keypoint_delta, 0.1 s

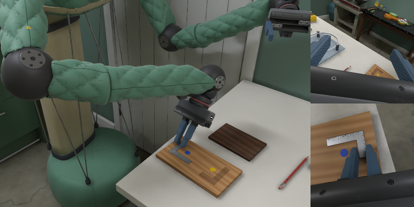R 76 618 718, -42 80 -43, -72 0 70, 15. L 367 313 780, -17 15 -97, -99 -4 16, 110. Camera 646, 0 56 83, 100 0 0

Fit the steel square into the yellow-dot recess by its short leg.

R499496501498500503504500496 L500500500500500500500500500
